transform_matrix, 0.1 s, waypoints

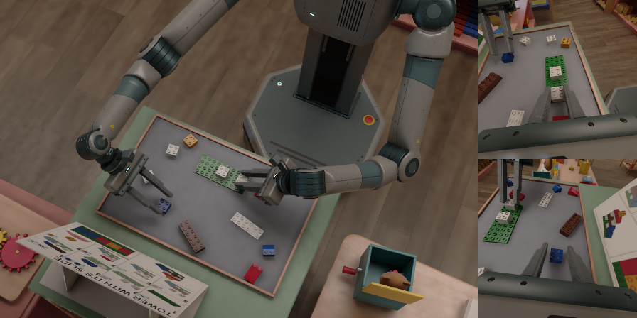R 765 -232 829, 4 73 -68, 100 -6 0, 46. L 601 -60 819, -1 -73 -68, -100 1 0, 30. Base. Camera 1205 196 2365, -39 -17 -91, -43 90 1
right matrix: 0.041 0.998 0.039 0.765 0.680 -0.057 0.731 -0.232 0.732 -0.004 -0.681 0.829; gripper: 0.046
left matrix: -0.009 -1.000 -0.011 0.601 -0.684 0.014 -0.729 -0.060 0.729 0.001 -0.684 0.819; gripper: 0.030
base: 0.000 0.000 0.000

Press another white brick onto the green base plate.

right matrix: 0.035 0.999 0.038 0.766 0.672 -0.051 0.739 -0.232 0.740 0.000 -0.673 0.811
left matrix: -0.007 -1.000 -0.012 0.601 -0.690 0.014 -0.723 -0.060 0.723 0.004 -0.691 0.818; gripper: 0.046
